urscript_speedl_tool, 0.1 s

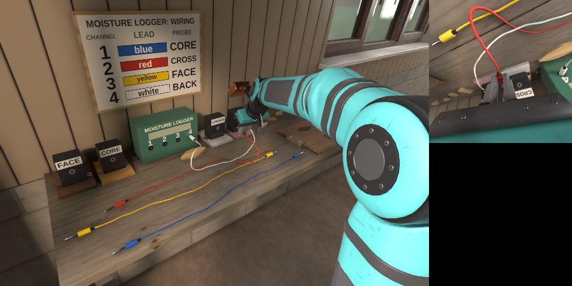R 121 441 836, -20 86 46, -92 0 -40, 12. Camera 540, 1 51 86, 100 -2 0

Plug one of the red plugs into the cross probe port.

speedl(in_tool([-0.089, 0.045, 0.133, -0.16, -0.01, -0.28]), a=5)
rq_move(255)
